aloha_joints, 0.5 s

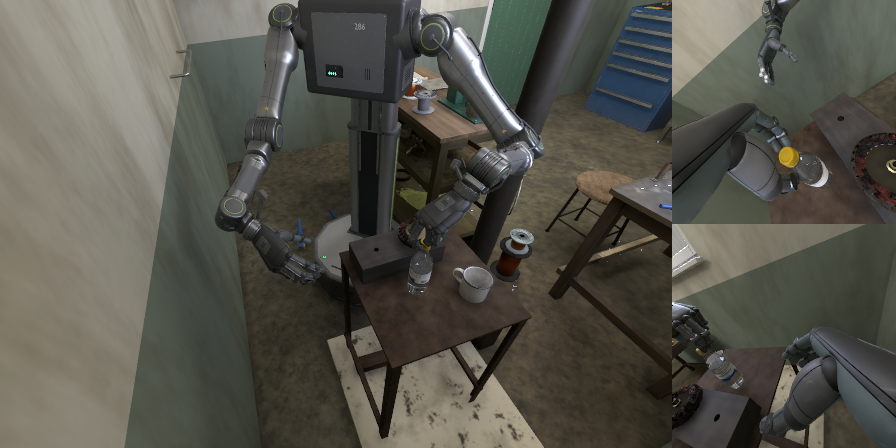R joints 55 -5 32 62 -74 -20, 684 134 914, -58 53 -62, 70 71 -6, 100, tips 18 -3 148, 25 115 150, 5 115 149, -15 116 145, -32 113 127. L joints 6 48 112 67 -77 -24, 517 416 933, -1 0 -100, -72 70 1, 43, tips 18 -25 148, 28 -86 150, 7 -86 149, -12 -49 77, -26 -47 70. Torso joints 825. Camera 1166 495 1561, -65 -37 -67, -45 89 -5
[0.102, 0.837, 1.956, 1.170, -1.338, -0.423, 0.37, 0.018, -0.025, 0.148, 0.028, -0.086, 0.150, 0.007, -0.086, 0.149, -0.012, -0.049, 0.077, -0.026, -0.047, 0.070, 0.955, -0.092, 0.563, 1.089, -1.290, -0.354, 0.88, 0.018, -0.003, 0.148, 0.025, 0.115, 0.150, 0.005, 0.115, 0.149, -0.015, 0.116, 0.145, -0.032, 0.113, 0.127, 0.825]

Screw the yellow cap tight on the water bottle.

[0.060, 0.639, 2.208, 0.441, -1.554, 0.482, 0.38, 0.018, -0.025, 0.148, 0.028, -0.086, 0.150, 0.007, -0.086, 0.149, -0.012, -0.048, 0.078, -0.026, -0.047, 0.071, 0.957, -0.092, 0.559, 1.090, -1.289, -0.356, 0.88, 0.018, -0.004, 0.149, 0.025, 0.115, 0.150, 0.005, 0.115, 0.149, -0.015, 0.115, 0.145, -0.033, 0.116, 0.126, 0.825]
